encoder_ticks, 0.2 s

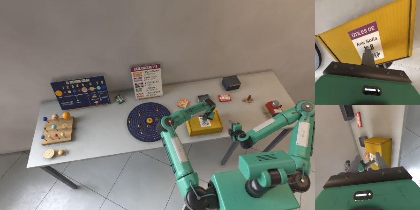R joints 106 35 -112 142 -144 93 24, 504 -124 200, 82 -2 -57, -57 2 -82, 50. L joints 99 13 -109 82 101 -74 35, 629 2 97, 1 0 -100, -52 -85 0, 0. Torso joints 638. Base. Camera -96 427 1414, 58 -6 -81, -16 -99 -4
3253,2448,776,3664,405,3101,2322,50,3175,2197,805,2986,3194,1205,2445,0,638,0,0,2048

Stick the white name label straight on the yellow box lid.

3254,2448,777,3666,406,3103,2323,50,3177,2208,800,3031,3185,1215,2478,0,638,0,0,2048
